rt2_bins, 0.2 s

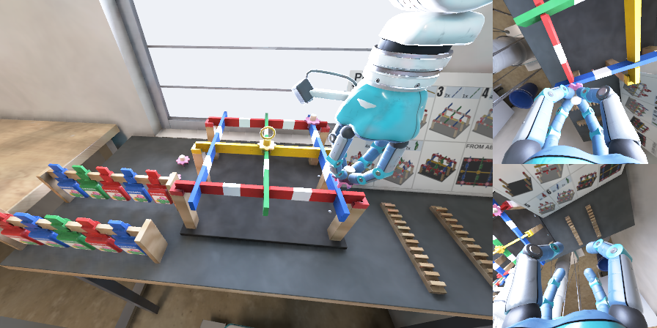R 440 -340 1128, -1 1 -100, -93 -37 0, 48, tips 0 -31 123, 31 0 123, 0 31 123, -31 0 123. L 368 -114 950, 0 -3 -100, 88 48 -1, 10, tips 0 12 122, 10 0 122, 0 -11 122, -13 0 123. Base. Head 8 42. Camera 159 12 1134, 73 10 -67, 14 -99 0

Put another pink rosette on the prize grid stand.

0 128 128 128 128 128 128 157 128 128 128 128 128 128 128 128 128 128 128 128 126 128 125 127 125 127 255 128 128 128 128 128 128 129 128 128 128 128 129 128 128 128 128 128
